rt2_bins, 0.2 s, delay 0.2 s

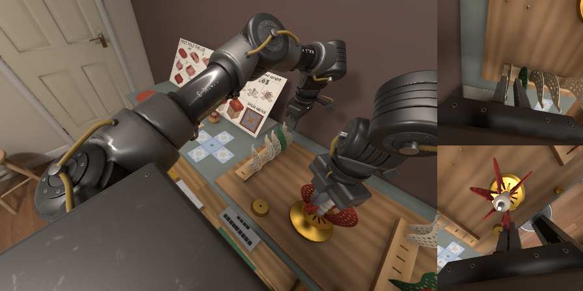R 424 24 187, 0 0 -100, -53 -85 0, 1. L 679 228 153, 0 0 -100, -100 3 0, 16. Base. Camera 106 58 594, 48 50 -72, 72 -69 0

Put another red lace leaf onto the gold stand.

0 128 127 128 128 128 128 255 128 128 128 128 128 128 218 128 128 128
